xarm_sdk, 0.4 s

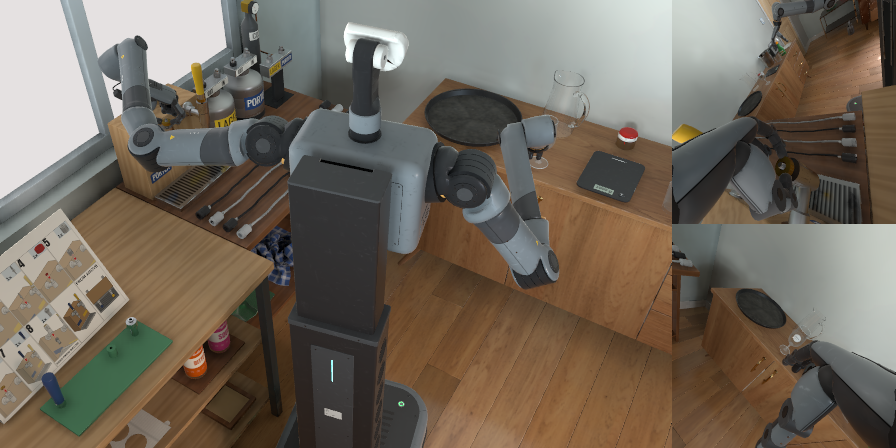R 511 -325 212, 0 0 -100, 100 0 0, 96, tips 17 -13 122, 29 106 123, 6 107 125, -18 107 121. L 308 655 278, 0 3 -100, -49 87 2, 10, tips 18 -27 107, 25 -63 109, 6 -45 63, -14 -43 56. Base. Camera -1064 -321 1395, 69 24 -68, 32 -95 -1
right.set_servo_cartesian([511.1, -324.7, 211.7, 180.0, 0.0, 90.0])
right.set_gripper_position(850)
right.move_thumb(16.8, -12.7, 121.9)
right.move_index(29.1, 106.0, 123.5)
right.move_middle(5.6, 107.0, 124.6)
right.move_ring(-18.0, 106.8, 121.1)
left.set_servo_cartesian([307.7, 654.7, 278.2, 178.7, 1.0, -150.7])
left.set_gripper_position(91)
left.move_thumb(17.8, -27.3, 107.4)
left.move_index(25.4, -63.3, 108.7)
left.move_middle(5.6, -44.9, 63.4)
left.move_ring(-13.5, -42.6, 56.3)
base.move(0.0, 0.0, 0.0)

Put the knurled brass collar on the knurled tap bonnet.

right.set_servo_cartesian([511.6, -324.5, 211.7, 180.0, 0.0, 90.0])
left.set_servo_cartesian([308.3, 655.8, 278.4, 178.6, 1.0, -150.6])
left.set_gripper_position(102)
left.move_thumb(17.8, -26.3, 107.4)
left.move_index(25.5, -64.5, 108.9)
left.move_middle(5.6, -44.9, 64.0)
left.move_ring(-13.4, -42.7, 56.9)
